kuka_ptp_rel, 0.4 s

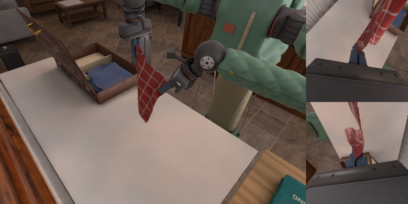R joints 109 39 -94 105 105 -93 -24, 740 -116 397, 0 0 -100, 100 -1 0, 2. L joints 83 46 -75 115 88 -61 1, 751 41 324, 26 -59 -76, -92 -39 -1, 2. Torso joints 685. Base. Camera 1146 394 736, -52 -53 -67, -72 69 1

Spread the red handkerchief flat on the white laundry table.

R: PTP_REL {A1 -0.72, A2 0.27, A3 -0.21, A4 -0.36, A5 -0.42, A6 0.91, A7 -0.70}
R: GRIP(0.2)
L: PTP_REL {A1 4.52, A2 -2.38, A3 -1.88, A4 -3.73, A5 5.75, A6 -10.83, A7 -8.42}
L: GRIP(1.0)
